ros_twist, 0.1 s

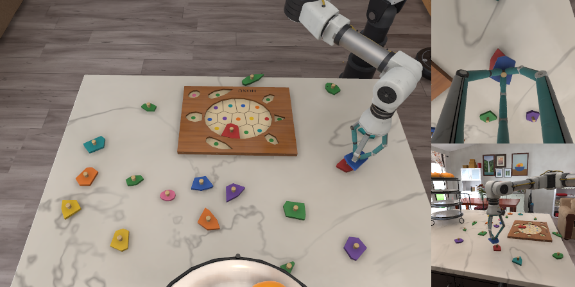R 472 -598 76, 1 -1 -100, 99 -17 1, 7, tips 0 -9 197, 9 6 198, -9 5 198. Base. Camera 800 -1309 1013, -51 31 -80, 52 85 0

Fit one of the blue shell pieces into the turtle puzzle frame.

twist: {linear: {x: -0.261, y: -0.089, z: 0.002}, angular: {x: 0.00, y: -0.01, z: -1.30}}
gripper: {position: 0.035}
thumb: {thumb_x: 0.000, thumb_y: 0.000, thumb_z: 0.000}
index: {index_x: 0.000, index_y: 0.000, index_z: 0.000}
middle: {middle_x: 0.000, middle_y: 0.000, middle_z: 0.000}
cmd_vel: {linear: {x: 0.000, y: 0.000}, angular: {z: 0.00}}
